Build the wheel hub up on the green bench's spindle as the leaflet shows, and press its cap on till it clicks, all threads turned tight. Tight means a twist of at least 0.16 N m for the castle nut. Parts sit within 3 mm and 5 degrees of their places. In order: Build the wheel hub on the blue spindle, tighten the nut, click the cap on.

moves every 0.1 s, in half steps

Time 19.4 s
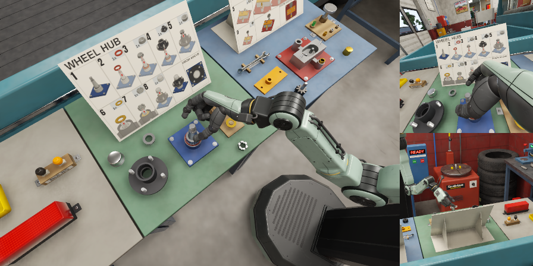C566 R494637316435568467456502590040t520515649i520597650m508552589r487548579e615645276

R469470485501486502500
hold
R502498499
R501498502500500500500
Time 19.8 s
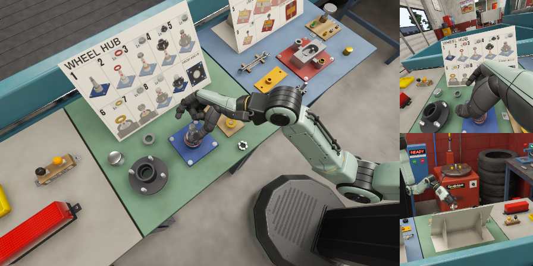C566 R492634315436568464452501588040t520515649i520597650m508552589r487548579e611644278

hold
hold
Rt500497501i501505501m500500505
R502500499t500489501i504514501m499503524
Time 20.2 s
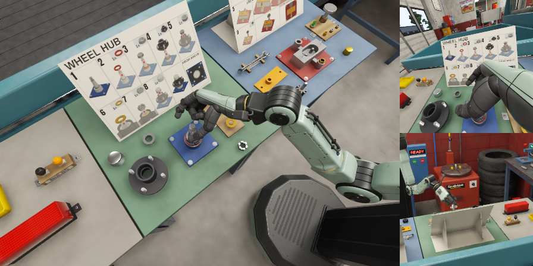C566 R492634315436568464452501588043t520513649i520600651m508552592r487548579e611644278

Rt500479500i506519501m498527549
Rt500477499i507522499m500564553
Rt500482497i507514498m501562534
Rt500491498i505508498m502543511
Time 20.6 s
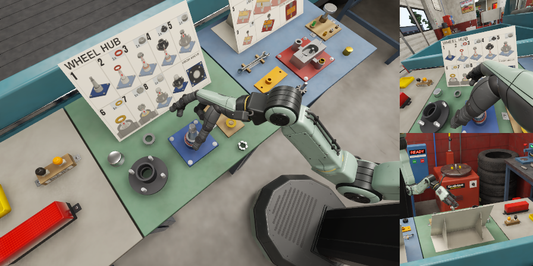C566 R492634315436568464452501588109t520489648i529623650m507612650r487548579e611644278

Rt500497499m501520500
hold
hold
Rm500502500
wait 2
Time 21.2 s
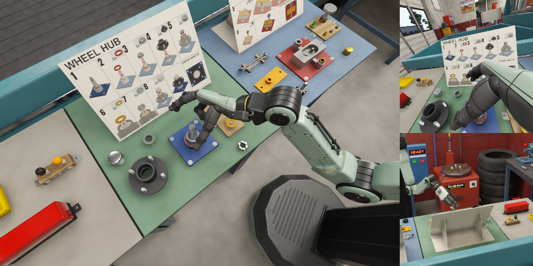C566 R492634315436568464452501588115t519487647i531625649m508626650r487548579e611644278

R472498479500494500500t500507501i500495501m500498500
R444498455500488500500t500510501i500492501m500494500
R430510444500484500500t500512501i500489501m500491500
R430528441500480500500t500511500i500489500m500490500
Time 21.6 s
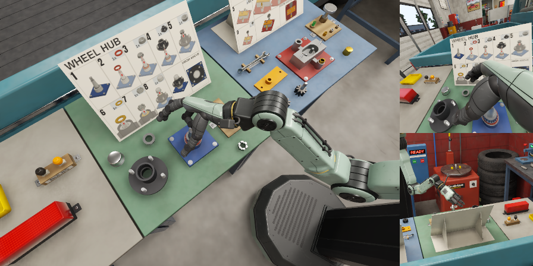C566 R482635307439568459445501584102t520497649i530616650m508620650r487548579e605642278

R437544443501480502500t500511500i500490500m500490500
R446556451501482502500t500507500i500490500m500489500
R457558461501484502500t500507500i500495500m500489500
R468552472501490502500t500505500i500496500m500495500
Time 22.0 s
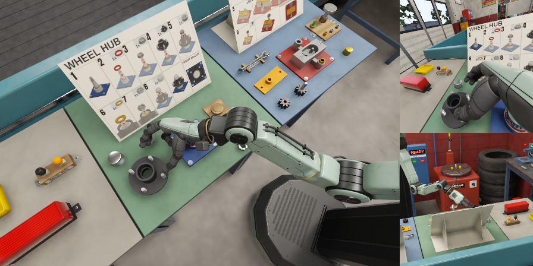C566 R469646296446569451434501575079t520508649i530604650m508607650r487548579e600639277

R483530483498496501500i500496500m500495500
Ri500499500m500499500
R503500500500500500500t500508500i500496500m500495500r500500498
R501500502t500501500i500499500m500498500r500500501
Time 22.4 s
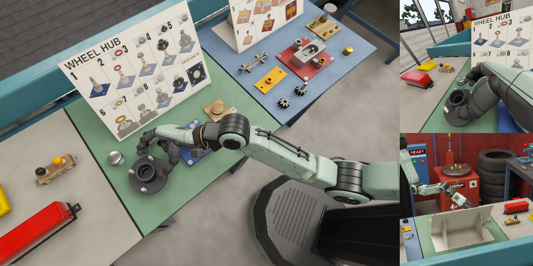C566 R467650293447568450432501573071t520512649i530602650m508603650r487548579e599639277

R497502500t500505500i500497500m500497500r500501500
R486516486t500497500i500501500m501500500r500500501
R475532474501500502500t500501500i500499500m500498500
R475538474t500504500i500496500m500495500
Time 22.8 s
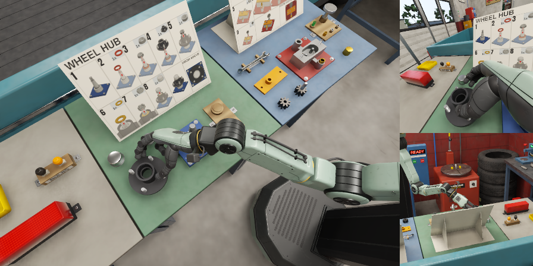C566 R464654291446568450432500573067t520514649i530600650m508600650r487548580e598639276

R482532481
R492518491i500495500m500495500
R497506497t500504500i500495500m500495500
Ri500495500m500495500
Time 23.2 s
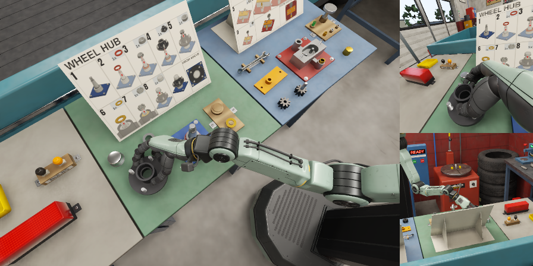C566 R462659288446568450432500573056t520519649i530594650m508594650r487548580e597639275

Rt500499500i500495500m500495500
Ri500495500m500495500
Ri500499500m500499500
Rt501515498i500493499m500494498r500500499
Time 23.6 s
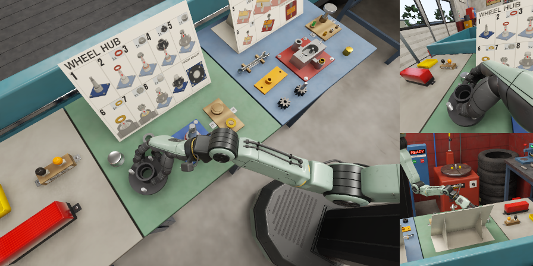C566 R461658288446568450432500574053t520518649i530590650m508589650r487548580e597639275

Rt502532494i499486497m500487496r500500496
Rt503542488i498480495m499481493
Ri498480495r500500496
Rt504541487i498477494m499479493r500500497
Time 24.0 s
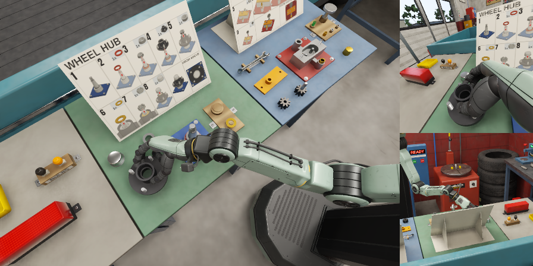C566 R462659288446568450432500573047t519522648i530589650m507589649r487548576e597639275

Rr500500497
Rr500500497
R500496500r500501497
R500492500
R500486500r500501497
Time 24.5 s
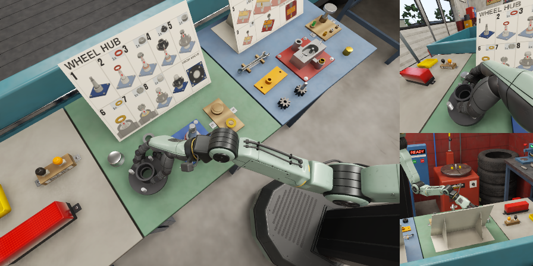C566 R462658288447568450432500573047t519522648i531589650m507588649r487549571e597639275

R501480502
R501470502
R504458505r500502498
R509444508
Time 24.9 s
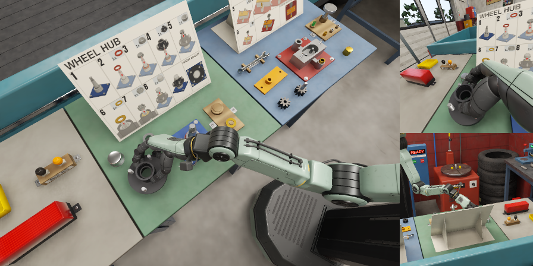C566 R462655288447569450432501573047t515522648i530588650m507589650r487550568e597638275

R519428516t509541488m500478493
R528418526
R537414534t510541487
R546414542
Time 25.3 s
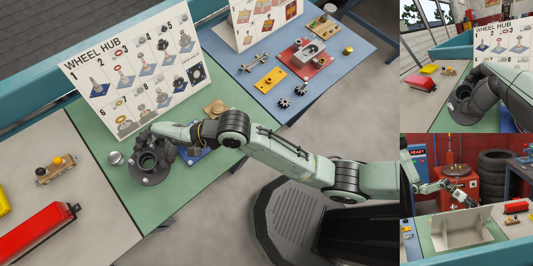C566 R467641293446569451432500574047t516522648i531588650m507589650r487552567e597638277

R553414547
R558420553
R562428555
R566438557t510542487
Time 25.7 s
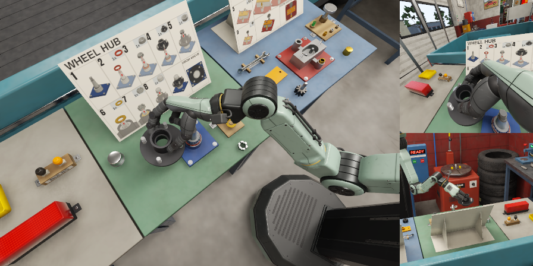C566 R479625304446568451432500574047t517522648i531588650m507588650r487552567e598638283

R568450555
R565468552
R558484548
R548496538
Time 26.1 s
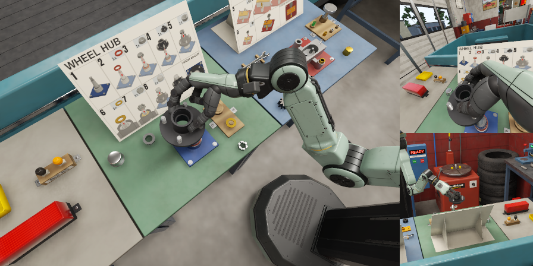C566 R492619315446568451432500574047t519522649i531588650m507588650r487552567e602638288

R537500529
R523500515
hold
hold
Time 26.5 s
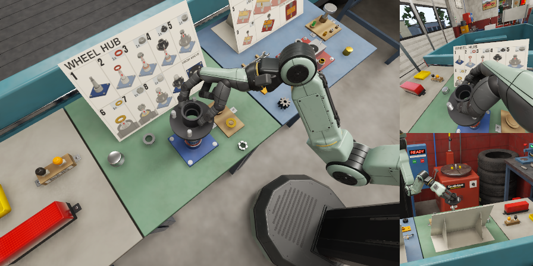C566 R497621319446568451432500573047t519522649i531588650m507588650r487552567e605639289

hold
hold
hold
R506488500
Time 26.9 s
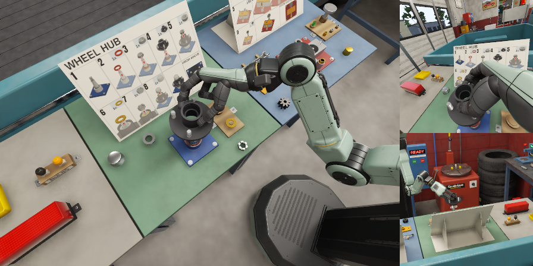C566 R497621319446568451432500573047t519522649i531588650m507588650r487552567e605639289

R507488499
hold
R506490500
hold
R504490502
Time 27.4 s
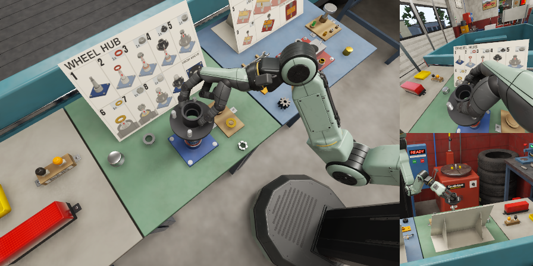C566 R497620319446568451432500573047t519522649i531588650m507588650r487552567e605639289

R504500502
R504516502500500500500
R504536499
R504552499500500500500
